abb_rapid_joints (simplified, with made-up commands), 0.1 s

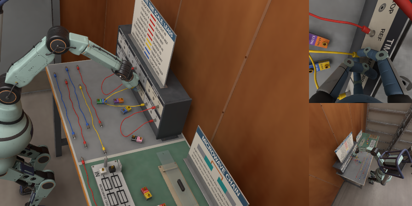R joints 12 24 89 43 40 -37, 618 -24 105, 46 32 -83, 89 -13 44, 20, tips 0 28 102, 10 -7 139, -11 -7 139. Torso joints 218. Base. Camera -18 -1400 1418, 36 64 -68, 92 -36 16
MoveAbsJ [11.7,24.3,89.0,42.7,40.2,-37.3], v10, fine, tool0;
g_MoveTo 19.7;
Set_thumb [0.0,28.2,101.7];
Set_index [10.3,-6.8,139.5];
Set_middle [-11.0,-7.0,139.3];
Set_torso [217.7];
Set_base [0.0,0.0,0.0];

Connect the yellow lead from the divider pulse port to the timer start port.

MoveAbsJ [11.6,25.4,87.4,42.6,40.1,-37.0], v80, fine, tool0;
g_MoveTo 5.2;
Set_thumb [0.0,28.1,102.7];
Set_index [-5.8,-0.7,133.6];
Set_middle [7.5,-1.6,131.7];
